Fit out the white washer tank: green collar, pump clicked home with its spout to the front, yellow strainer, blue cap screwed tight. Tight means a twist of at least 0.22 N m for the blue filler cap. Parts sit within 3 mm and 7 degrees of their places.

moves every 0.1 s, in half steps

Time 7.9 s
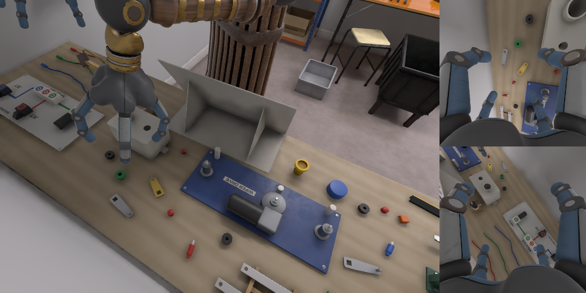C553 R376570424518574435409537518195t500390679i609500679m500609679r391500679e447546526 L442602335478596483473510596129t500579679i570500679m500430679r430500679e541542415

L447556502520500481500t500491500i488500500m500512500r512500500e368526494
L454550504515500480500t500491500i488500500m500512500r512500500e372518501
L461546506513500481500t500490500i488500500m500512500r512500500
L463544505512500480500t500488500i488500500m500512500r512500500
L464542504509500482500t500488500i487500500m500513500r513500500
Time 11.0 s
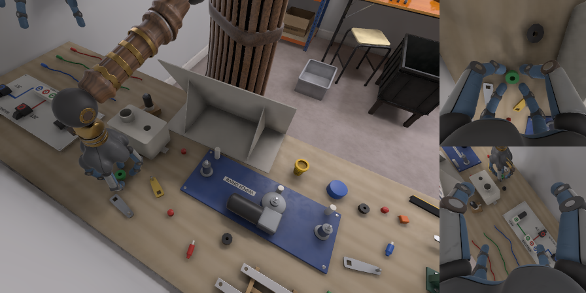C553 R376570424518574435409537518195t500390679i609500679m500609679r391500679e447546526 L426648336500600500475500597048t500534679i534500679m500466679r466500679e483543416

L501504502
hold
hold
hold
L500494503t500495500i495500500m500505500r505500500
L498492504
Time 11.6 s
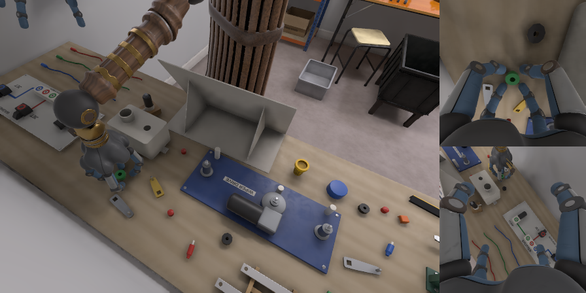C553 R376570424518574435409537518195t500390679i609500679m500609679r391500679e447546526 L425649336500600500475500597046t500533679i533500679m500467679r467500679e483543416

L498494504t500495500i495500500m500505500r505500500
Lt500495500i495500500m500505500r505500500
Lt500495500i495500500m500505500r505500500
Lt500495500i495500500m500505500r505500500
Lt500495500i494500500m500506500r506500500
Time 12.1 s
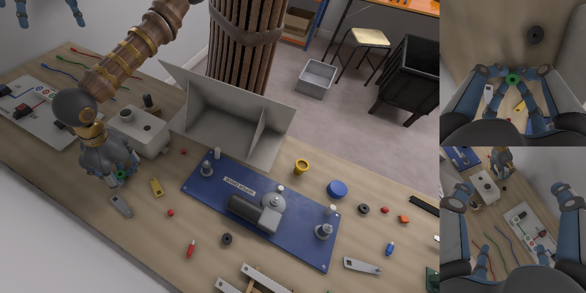C553 R376570424518574435409537518195t500390679i609500679m500609679r391500679e447546526 L425648336500600500475500597030t500524679i525500679m500475679r475500679e483543416

Lt500499500i497500500m500501500r506500500
Lt500496498i495500497m500505497r505500497
L501494502t500492495i488500493m500512493r511500493
L501478502t500488493i482500490m500518490r517500490
L501456502t500488494m501518491
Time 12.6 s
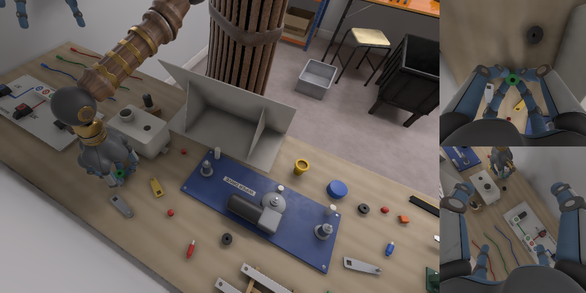C553 R376570424518574435409537518195t500390679i609500679m500609679r391500679e447546526 L425646336500600500475500597025t500522678i523499678m499477678r478501678e484544416

L504434505i483501491r517499491
L506418508
L509408514i484502491r517498491
L513406523
L523416541
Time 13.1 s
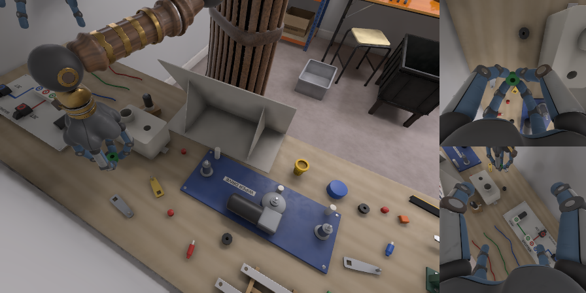C553 R376570424518574435409537518195t500390679i609500679m500609679r391500679e447546526 L426624339500600499475501597025t500522678i522499678m499477678r478501678e496546418

L534432557
L543452571
L547468580
L549480582
L545486577
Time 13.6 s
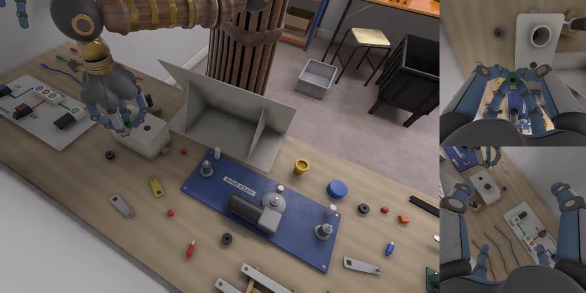C553 R376570424518574435409537518195t500390679i609500679m500609679r391500679e447546526 L437612358500600499475501597025t500522678i522499678m499477678r478501678e526545413

L535494562i484503492m503517491r517497491
L525500544
L516502529
L510504518
L506504511
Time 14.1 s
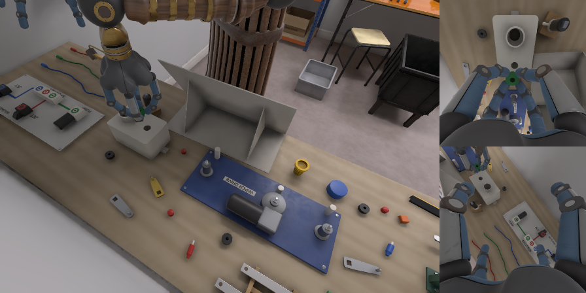C553 R376570424518574435409537518195t500390679i609500679m500609679r391500679e447546526 L443612369500600499475500597025t500522678i523500679m500477678r478500678e538543412

hold
L503500503
hold
hold
L505520503
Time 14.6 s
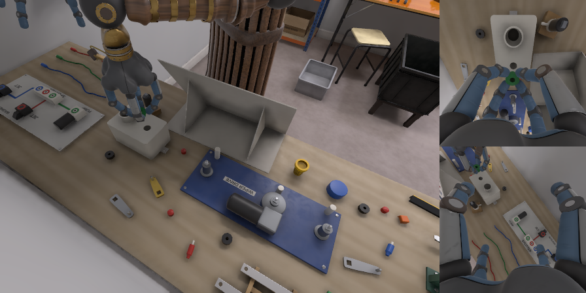C553 R376570424518574435409537518195t500390679i609500679m500609679r391500679e447546526 L443613369500600500475500597025t500522678i523500679m500477678r478500678e539543412

L509542505
L508552504t500489494i483501491m501516491r516499491
L503550500500500500500e495500497
L501540502e493502495
L500526503e496502498
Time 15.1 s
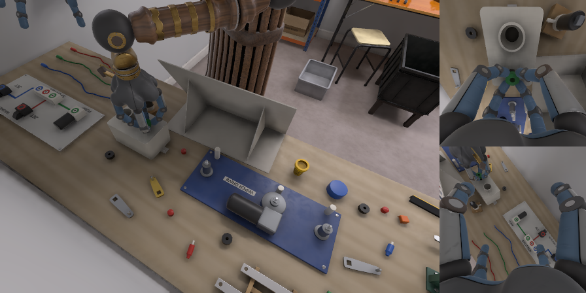C553 R376570424518574435409537518195t500390679i609500679m500609679r391500679e447546526 L445626369501600500475500597025t500522678i523500679m500477678r478500678e539543412

L500516503
L501510502
hold
hold
Lt500491495i487501493m501512494r512499494
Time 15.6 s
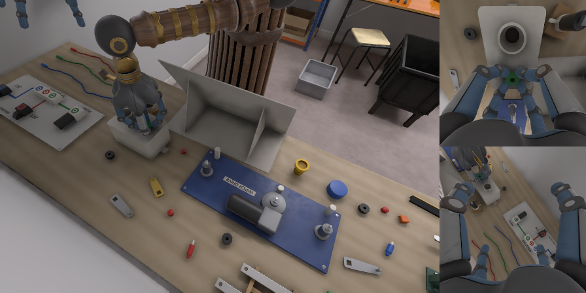C553 R376570424518574435409537518195t500390679i609500679m500609679r391500679e447546526 L444628369500600500475500597025t500522678i523500678m500477678r478500678e538543412

Lt500497499i495500498m500504498r504500498
Lt500501500i501500500m500499500r499500500
Lt500501500i501500500m500499500r499500500
Lt500502500i502500500m500499500r499500500
Lt500502500i502500500m500498500r498500500
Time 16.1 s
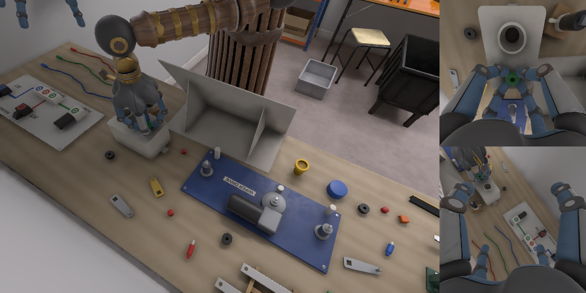C553 R376570424518574435409537518195t500390679i609500679m500609679r391500679e447546526 L444628369500600500475500597029t500524679i525500679m500475679r476500679e538543412

Lt500506500i506500500m500494500r494500500
Lt500511500i510500500m500489500r490500500
Lt500512500i511500500m500492500r492500500
Lt500509500i509500500
L500498503i506500501
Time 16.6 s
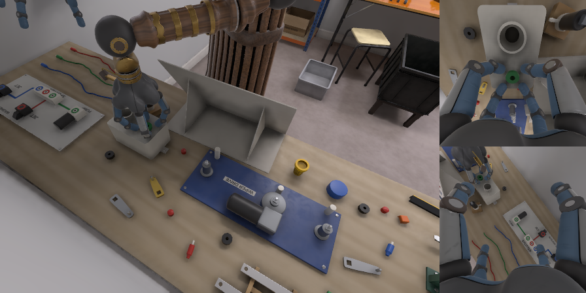C553 R376570424518574435409537518195t500390679i609500679m500609679r391500679e447546526 L445628369500600500475500597051t500537678i536500678m500466678r467500678e538543412

Lt500497499i495500498m500505498r506500498
Lt500481492i473500488m500525488r526500487
Lt500466482i454500471m500544471r544500470
Lt500464476i452500462m500547462r546500462
Lt500512507i506499505m500491506r493499505
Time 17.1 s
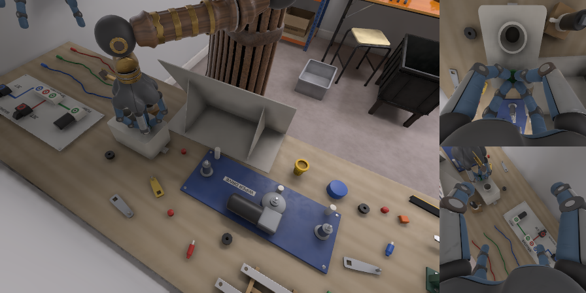C553 R376570424518574435409537518195t500390679i609500679m500609679r391500679e447546526 L444628369500600500475500597015t500519671i521501672m500484670r483501671e538543412

L501494504t500516508i511499506m500486508r487499507
L501476504
L501454504t500507504i511500505m500486505r487499505
L492430509t500501501i505500502m500493502
L478418518
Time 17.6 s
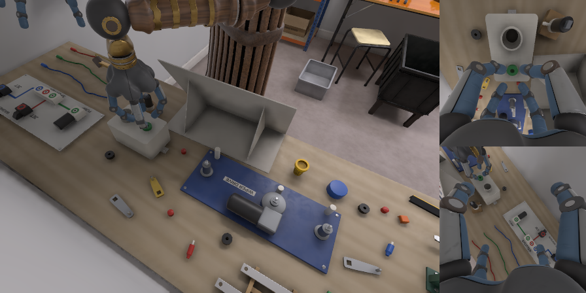C553 R376570424518574435409537518195t500390679i609500679m500609679r391500679e447546526 L443616371500600500475500597047t500534679i533500679m500467679r467500679e539543413

L457428535r498500500e462508500
L438448553e446512503
L433470573e445512509
L445488584e461508509
L479498595e496500501
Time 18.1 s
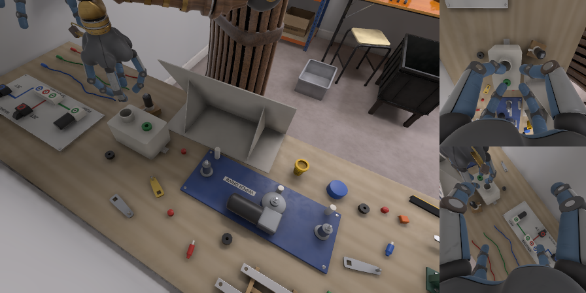C553 R375570424518574435409537518195t500390679i609500679m500609679r391500679e447546526 L428606388500600500475500597047t500534679i534500679m500467679r466500679e529545414

L513504598e529494494
L536522592e545490489
L543540578e547488488
L533554553
L518558529
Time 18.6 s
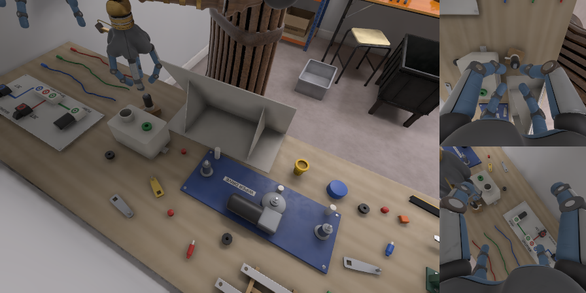C553 R376570424518574435409537518195t500390679i609500679m500609679r391500679e447546526 L436616408500600499475501597047t500534679i534500679m500467679r466500679e539543411

L507546512
L504530505
L503518503
L504510502
hold
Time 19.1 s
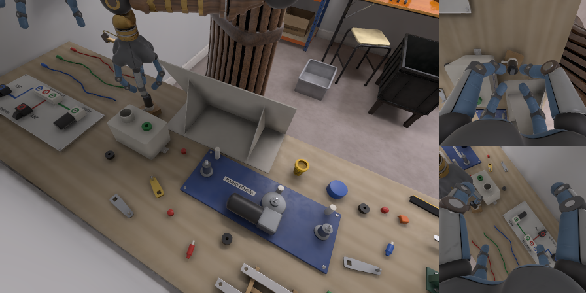C553 R376570424518574435409537518195t500390679i609500679m500609679r391500679e447546526 L436623409500600500475500597047t500534679i534500679m500467679r466500679e540542412

hold
hold
hold
hold
L498518501
L498540501
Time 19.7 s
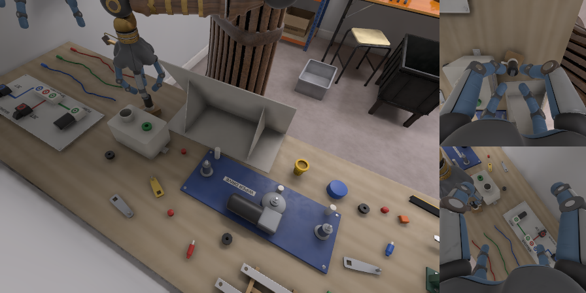C553 R376570424518574435409537518195t500390679i609500679m500609679r391500679e447546526 L436626409500600500475500597047t500534679i534500679m500467679r466500679e539543412

L501552502
L501552502e492502496
L501542502498498501500
L501528502
L501516502
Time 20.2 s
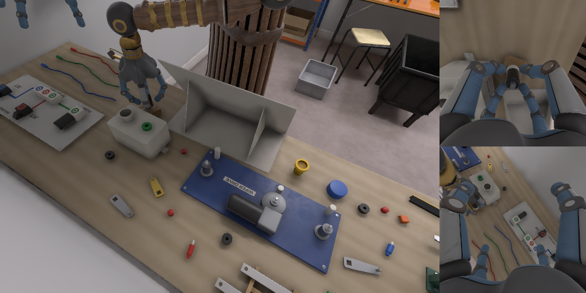C553 R376570424518574435409537518195t500390679i609500679m500609679r391500679e447546526 L436637409501600500474500597047t500534679i534500679m500467679r466500679e537543412

L501508502
L501504502
hold
hold
hold
L503496500501502502500t500495500i495500500m500505500r505500500
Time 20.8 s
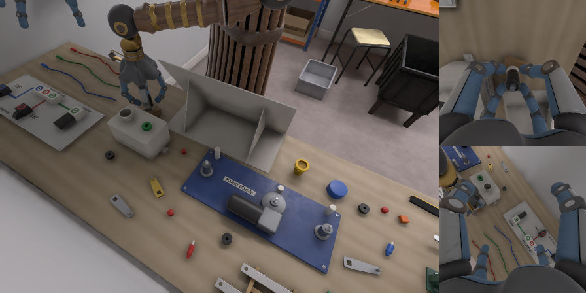C553 R376570424518574435409537518195t500390679i609500679m500609679r391500679e447546526 L436638409500600500474500597047t500533679i533500679m500467679r466500679e537543412

hold
L501498502t500495500i494500500m500505500r505500500
Lt500495500i494500500m500506500r505500500
Lt500495500i494500500m500505500r505500500
Lt500495500i494500500m500506500r505500500
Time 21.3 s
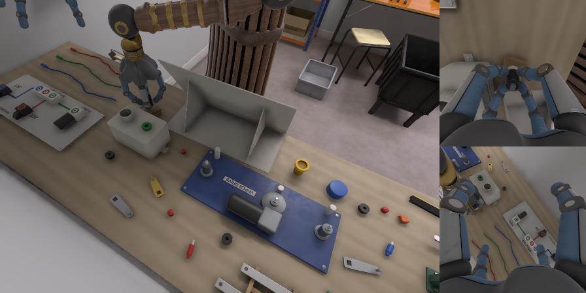C553 R376570424518574435409537518195t500390679i609500679m500609679r391500679e447546526 L436638409500600500475500597030t500525679i525500679m500475679r474500679e538543412

Lt500495500i494500500m500506500r506500500
Lt500499500i499500500m500501500r506500500
Lt500494497i491500495m500509495r508500496
L501496502t500483490i475500485m500525485r523500486
L501484502t500478487i467500479m500532480r530500480
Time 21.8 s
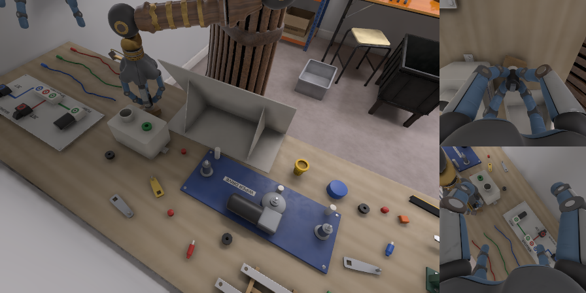C553 R376570424518574435409537518195t500390679i609500679m500609679r391500679e447546526 L436637409500600500475500597025t500522679i522500679m500478679r478500679e538543412

L501470502i469500480r529500481
L501466502m500530481r528500482
L501468502t500478487i467500479m500532480r530500481
L501478502t500476485i464500476m500535476r533500477
L501486502t500473483i461500472m500539473r537500474
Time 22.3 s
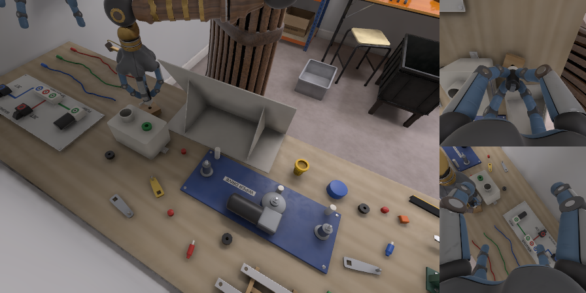C553 R376570424518574435409537518195t500390679i609500679m500609679r391500679e447546526 L436630409499600500475500597024t500522678i522500679m500478679r478500678e539543412

Lt500472482i459500470m500540471r538500472
hold
hold
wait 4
L500486500500512500500
L500470500500524500500
